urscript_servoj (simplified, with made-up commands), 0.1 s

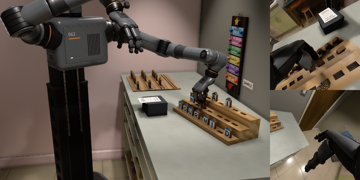R joints 91 55 -52 105 -108 97 -114, 506 -21 1239, 0 0 -100, 100 0 0, 96, tips 17 -13 122, 29 106 123, 6 107 125, -18 107 121. L joints 32 61 -25 80 87 -100 -90, 520 433 924, -2 29 -96, 29 92 27, 7, tips 17 -34 123, 24 -58 125, 6 -57 125, -14 -43 56. Torso joints 712. Base. Camera 1327 -651 1400, -74 60 -30, 63 78 -1
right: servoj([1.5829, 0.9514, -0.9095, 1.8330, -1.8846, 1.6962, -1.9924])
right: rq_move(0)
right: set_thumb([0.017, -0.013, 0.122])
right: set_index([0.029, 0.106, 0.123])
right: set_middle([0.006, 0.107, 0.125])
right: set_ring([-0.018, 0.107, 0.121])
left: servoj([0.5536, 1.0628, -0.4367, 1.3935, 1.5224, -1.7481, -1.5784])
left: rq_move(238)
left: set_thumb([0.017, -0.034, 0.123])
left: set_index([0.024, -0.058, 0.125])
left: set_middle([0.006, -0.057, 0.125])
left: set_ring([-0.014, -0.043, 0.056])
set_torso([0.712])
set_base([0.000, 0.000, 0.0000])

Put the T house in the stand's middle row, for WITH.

right: servoj([1.5829, 0.9492, -0.9109, 1.8288, -1.8857, 1.6952, -1.9944])
left: servoj([0.5257, 1.0588, -0.3632, 1.2995, 1.6198, -1.7411, -1.6983])
left: rq_move(255)
left: set_thumb([0.019, -0.059, 0.114])
left: set_index([0.024, -0.044, 0.119])
left: set_middle([0.006, -0.043, 0.118])
left: set_ring([-0.013, -0.043, 0.056])
set_base([0.000, 0.000, 0.0004])
